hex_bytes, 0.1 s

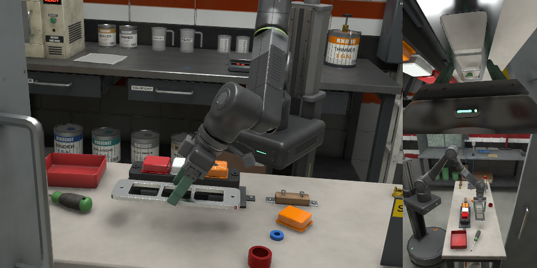R -31 466 888, -50 87 4, -8 0 -100, 79. Base. Camera 546, 2 36 93, 100 -5 0

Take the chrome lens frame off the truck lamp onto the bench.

84E7FD8928008008005F6800800800
